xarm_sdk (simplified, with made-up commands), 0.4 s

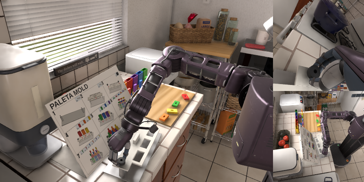R 475 66 81, 0 1 -100, 52 85 0, 18, tips 12 22 104, 20 55 106, 6 51 105, -8 36 47, -18 35 43. Base. Camera 292 556 643, 23 -85 -48, -96 -28 3
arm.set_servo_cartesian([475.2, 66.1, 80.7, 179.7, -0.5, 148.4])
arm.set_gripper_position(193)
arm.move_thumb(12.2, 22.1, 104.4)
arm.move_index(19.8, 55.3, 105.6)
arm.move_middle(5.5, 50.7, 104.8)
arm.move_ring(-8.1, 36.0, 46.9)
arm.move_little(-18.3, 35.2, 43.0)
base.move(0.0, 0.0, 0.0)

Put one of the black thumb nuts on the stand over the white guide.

arm.set_servo_cartesian([475.2, 66.2, 78.6, 180.2, -0.4, 122.9])
arm.set_gripper_position(30)
arm.move_thumb(15.0, 43.3, 98.2)
arm.move_index(17.8, 40.3, 99.6)
arm.move_middle(5.5, 45.6, 102.8)
arm.move_ring(-8.2, 36.2, 46.6)
arm.move_little(-18.0, 35.3, 43.1)
base.move(0.1, -0.2, 0.0)
